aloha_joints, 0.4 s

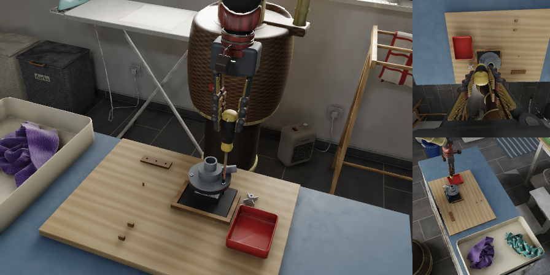R joints -20 21 27 85 0 46 -167, 613 209 285, 3 1 -100, 11 -99 0, 31. Torso joints 413. Camera 1292 458 759, -74 -33 -59, -44 90 4
[-0.344, 0.367, 0.464, 1.481, -0.005, 0.799, -2.909, 0.23, 0.413]

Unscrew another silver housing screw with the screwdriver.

[-0.345, 0.369, 0.453, 1.471, -0.010, 0.828, -2.870, 0.00, 0.413]
